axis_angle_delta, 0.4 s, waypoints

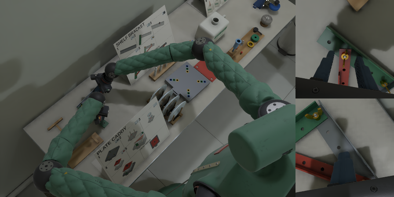R 884 -38 18, 16 51 -85, 95 -31 0, 0. L 755 55 37, 0 0 -100, 83 55 0, 40. Base. Camera 202 462 1649, 24 -38 -89, -72 -69 10

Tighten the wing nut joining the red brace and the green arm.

right position: 0.0 -0.1 -0.4; rotation: -0.95 0.31 0.10 0.3
left position: 0.0 0.0 -0.1; rotation: 0.00 0.00 1.00 52.1
